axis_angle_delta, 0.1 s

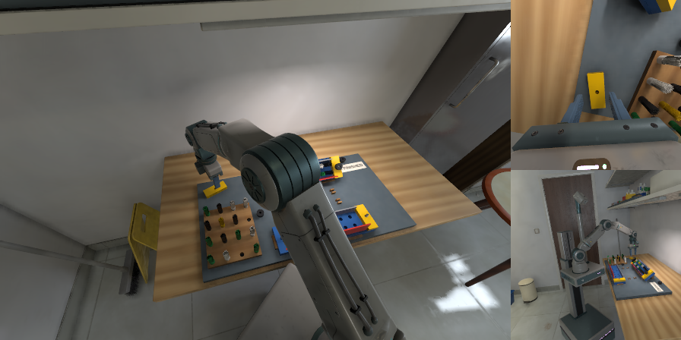R 216 604 83, 0 -1 -100, -29 -96 1, 48. Base. Head 40 50. Camera -18 200 671, 49 41 -77, 64 -77 0

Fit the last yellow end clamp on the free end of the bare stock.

position: -0.1 0.2 -0.1; rotation: 0.93 -0.05 0.35 0.3
base: 0.0 0.0 0.0
